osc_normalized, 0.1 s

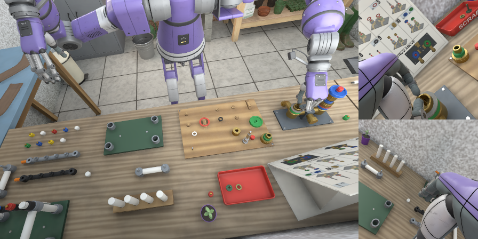R 295 -437 317, 0 0 -100, 100 0 0, 96, tips 15 -12 123, 21 106 124, 4 106 125, -13 107 122. L 461 389 84, 7 -1 -100, -98 18 -7, 2, tips 17 -33 106, 19 -56 108, 7 -44 66, -10 -42 59. Base. Camera 791 -78 663, -53 -1 -85, 14 99 -9

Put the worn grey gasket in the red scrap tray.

[0.000, 0.000, 0.000, 0.000, 0.000, 0.000, -1.00, 0.000, 0.000, 0.000, 0.000, 0.000, 0.000, 0.000, 0.000, 0.000, 0.000, 0.000, 0.000, 0.001, 0.001, 0.028, 0.000, 0.000, 0.000, 0.68, -0.003, 0.033, 0.000, -0.004, -0.043, -0.003, 0.000, 0.000, 0.016, 0.000, 0.003, 0.016, 0.000, 0.000, 0.000]
